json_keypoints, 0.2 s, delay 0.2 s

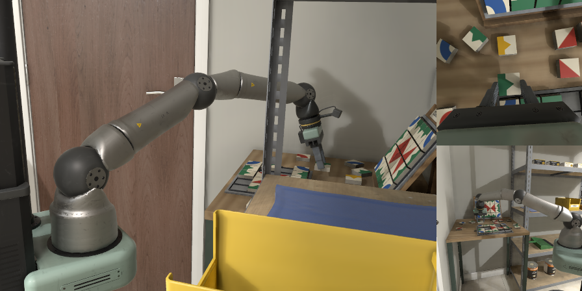R 788 -38 45, 21 -27 -94, -80 -60 -1, 47. Base. Camera -231 -885 443, 56 78 -27, 82 -58 3
{"arm": {"points": [763.2, -6.5, 157.6, 814.8, -18.3, 44.8, 761.1, -58.6, 44.4]}, "base": [0.0, 0.0, 0.000]}

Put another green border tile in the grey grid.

{"arm": {"points": [717.5, 57.0, 165.1, 765.3, 42.5, 52.3, 720.3, 7.6, 52.1]}, "base": [-0.2, 0.1, 0.000]}
